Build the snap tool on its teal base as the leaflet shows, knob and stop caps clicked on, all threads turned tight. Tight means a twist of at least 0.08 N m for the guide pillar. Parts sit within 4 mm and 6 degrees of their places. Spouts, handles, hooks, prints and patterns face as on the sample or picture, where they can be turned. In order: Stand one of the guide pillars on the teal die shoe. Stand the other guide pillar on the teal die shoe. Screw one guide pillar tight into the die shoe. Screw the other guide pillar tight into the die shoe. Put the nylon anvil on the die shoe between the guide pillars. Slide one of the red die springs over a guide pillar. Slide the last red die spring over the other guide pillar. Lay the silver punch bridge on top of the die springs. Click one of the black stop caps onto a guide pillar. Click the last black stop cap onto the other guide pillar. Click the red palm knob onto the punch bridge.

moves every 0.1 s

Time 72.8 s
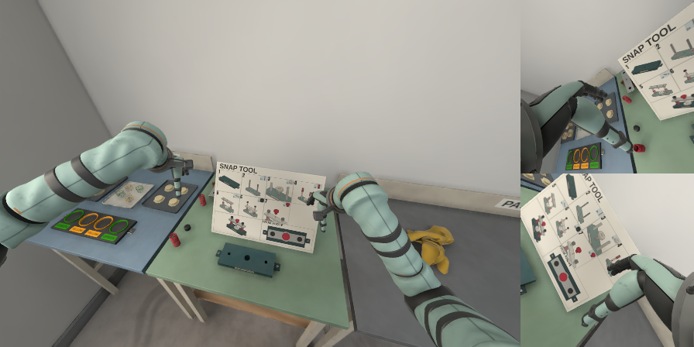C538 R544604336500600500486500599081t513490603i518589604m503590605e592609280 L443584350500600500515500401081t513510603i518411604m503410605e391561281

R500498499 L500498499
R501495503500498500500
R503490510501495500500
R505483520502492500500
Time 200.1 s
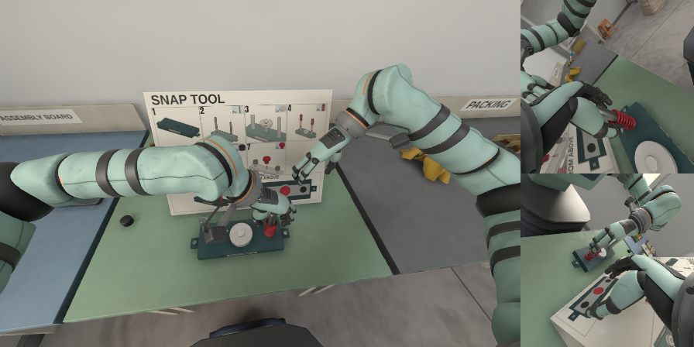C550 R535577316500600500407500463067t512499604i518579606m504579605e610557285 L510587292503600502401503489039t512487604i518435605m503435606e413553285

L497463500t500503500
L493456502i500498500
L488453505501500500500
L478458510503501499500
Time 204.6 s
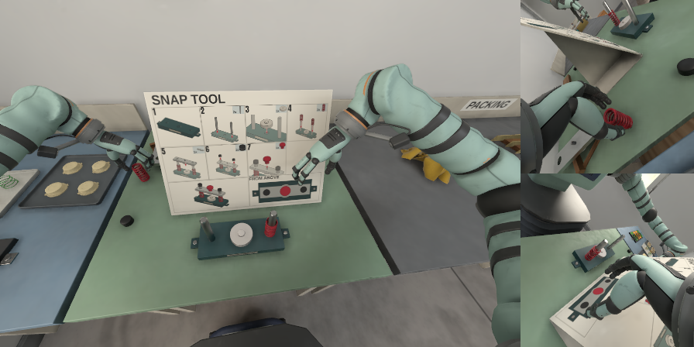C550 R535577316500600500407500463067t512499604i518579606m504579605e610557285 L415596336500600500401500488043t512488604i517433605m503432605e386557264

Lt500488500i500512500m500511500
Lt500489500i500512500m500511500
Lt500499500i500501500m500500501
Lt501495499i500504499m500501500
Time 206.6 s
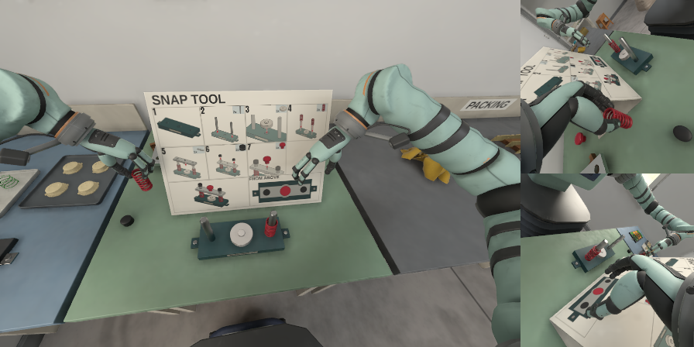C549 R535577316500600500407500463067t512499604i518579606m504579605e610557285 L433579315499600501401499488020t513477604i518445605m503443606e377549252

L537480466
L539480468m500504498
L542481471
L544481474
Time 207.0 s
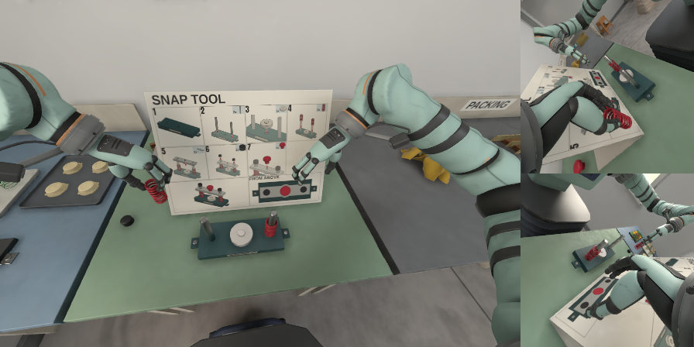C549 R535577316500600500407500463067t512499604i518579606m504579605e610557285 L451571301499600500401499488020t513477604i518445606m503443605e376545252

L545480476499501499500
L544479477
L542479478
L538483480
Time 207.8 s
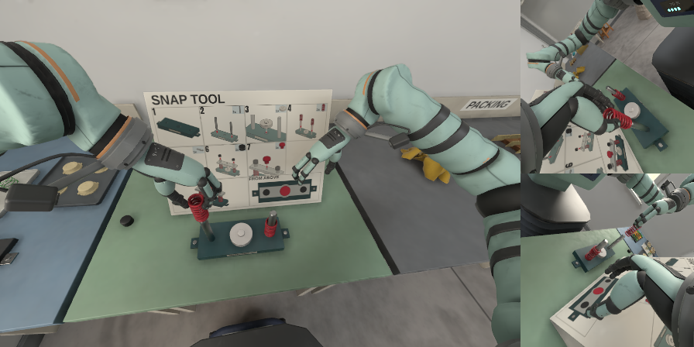C550 R535577316500600500407500463067t512499604i518579606m504579605e610557285 L476563288500600500401500489020t513477604i518445606m503443605e386539265

hold
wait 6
L499499499
hold
hold
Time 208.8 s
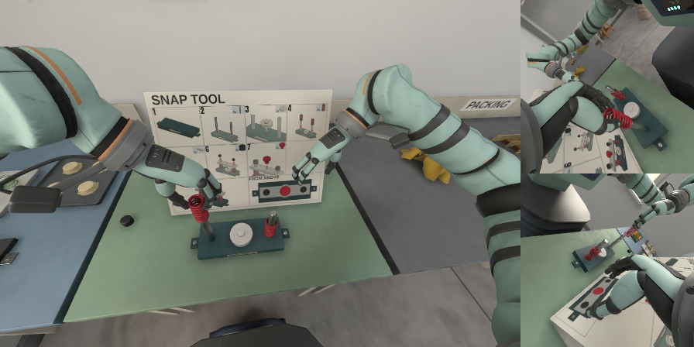C550 R535577316500600500407500463067t512499604i518579606m504579605e610557285 L476564289500600500401500489020t513477604i518445606m503443605e386539265

hold
L499500498500499499500
L499501497501499497500
L499501497
L500502498
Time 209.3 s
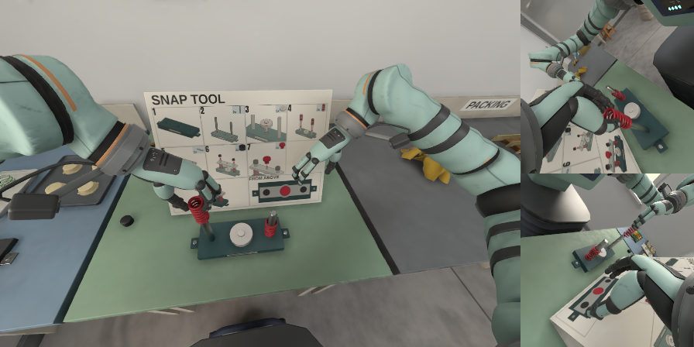C550 R535577316500600500407500463067t512499604i518579606m504579605e610557285 L475565288503600500401503488020t513477604i518445606m503443605e385541264

L500503498
L500505499
L500511499
L500517499
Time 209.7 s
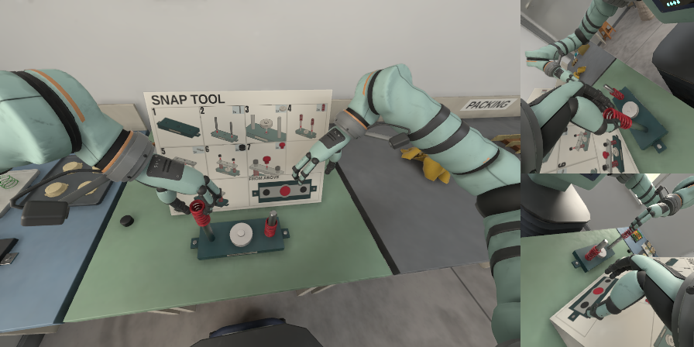C550 R535577316500600500407500463067t512499604i518579606m504579605e610557285 L475568288503600500401503488020t513477604i518445606m503443605e384543264

L500524499
L500529499
L500530499
L499529498
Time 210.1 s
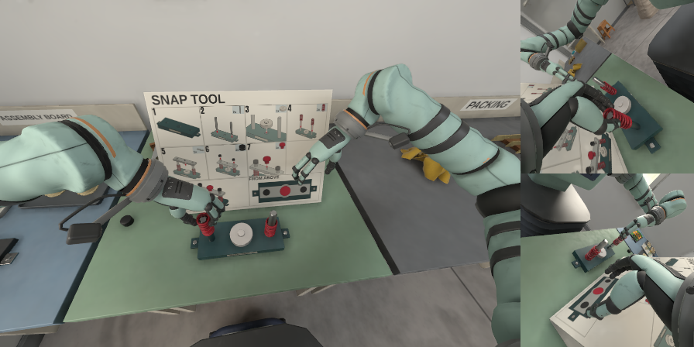C550 R535577316500600500407500463067t512499604i518579606m504579605e610557285 L475581288503600500401503488020t513477604i518445606m503443605e384551263

L500523498
L500515499
L500510499
L500506499
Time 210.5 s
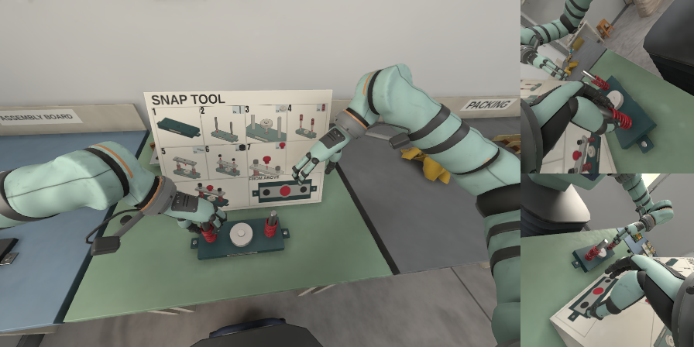C550 R535577316500600500407500463067t512499604i518579606m504579605e610557285 L475590288503600500401503488020t513477604i518445606m503443605e384556262

L500502499
L500500499
hold
hold
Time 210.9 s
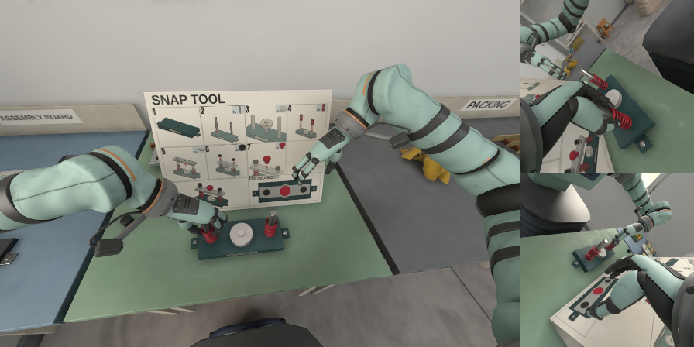C550 R535577316500600500407500463067t512499604i518579606m504579605e610557285 L475591288503600500401503488020t513477604i518445606m503443605e384557262

Lt500492498i500506498m501503499
Lt500497500i500502500m500501500
Lt500501500i500499500m500499500
Lt500501500i500498500
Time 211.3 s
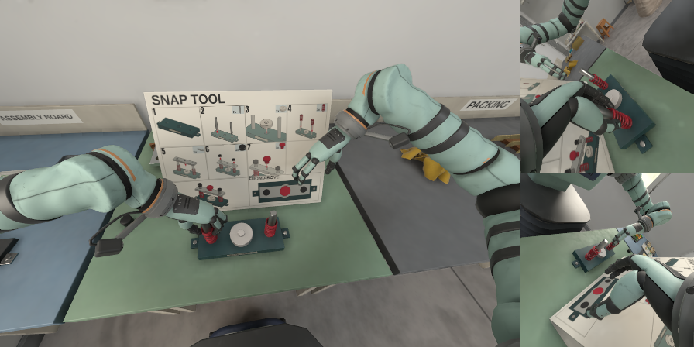C550 R535577316500600500407500463067t512499604i518579606m504579605e610557285 L475591288503600500401503488023t512478605i518444606m503442605e384557262

Lt500501500i500498500m500498500
Lt500502500i500498500m500497500
Lt500506500i500493500m500494500
Lt500507500i500492500m500493500
Lm500496500
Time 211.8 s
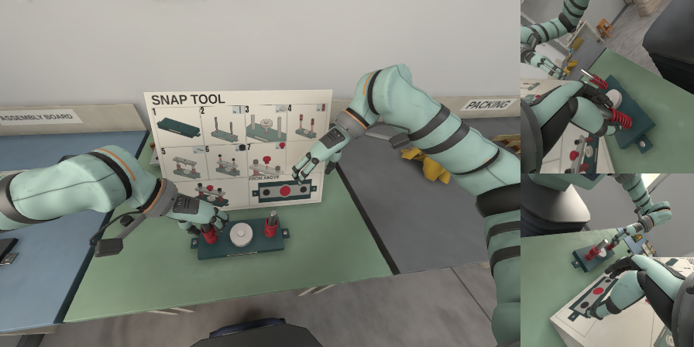C550 R535577316500600500407500463067t512499604i518579606m504579605e610557285 L475591288503600500401503488033t512483605i518438606m503437605e384557262

hold
hold
hold
L500497499
L500490499
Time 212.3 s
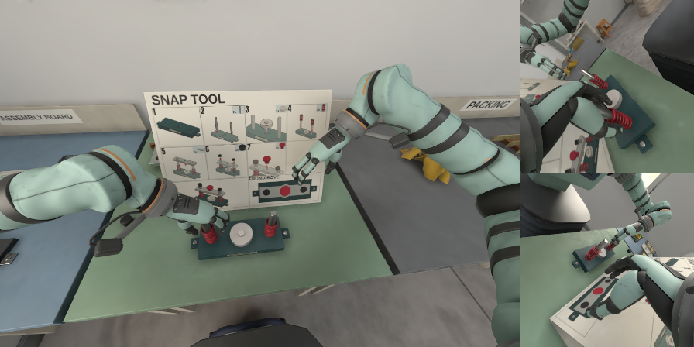C550 R535577316500600500407500463067t512499604i518579606m504579605e610557285 L475590288503600500401503488038t512486605i518435606m503435605e384557262

L500481499t501502500i500499500m500499500
L499470499t501507500i500493500m500493500
L498461500501501500500t500512500i500489500m500488500
L495456504502502501500t500510500
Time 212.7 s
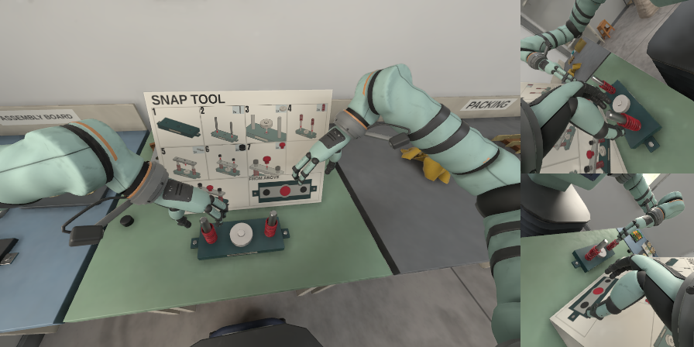C550 R535577316500600500407500463067t512499604i518579606m504579605e610557285 L475578288502600501401503489050t513492605i518429606m503429605e384549263

L490454508502502501500
L481460516504504501500
L473471523505506502500
L466488527505506503500
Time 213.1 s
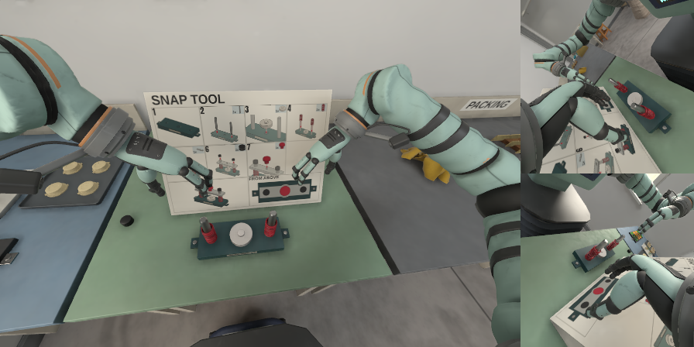C549 R535577316500600500407500463067t512499604i518579606m504579605e610557285 L467562296501600507400501495062t513498605i518424606m503423605e382540261

L462503528505505503500
L460511527505503502500
L459514525505500501500
L456511521504496500500
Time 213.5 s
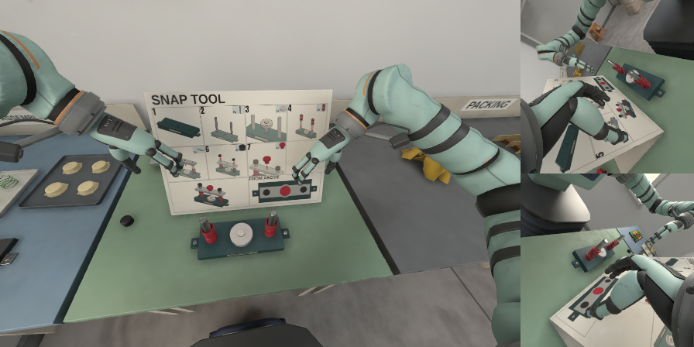C550 R535577316500600500407500463067t512499604i518579606m504579605e610557285 L450565308499599514400499500062t513498605i518424606m503423605e379543256

L454506519503491500500
L455501522503487499500
L459499526504486498500
L468504534505488499500
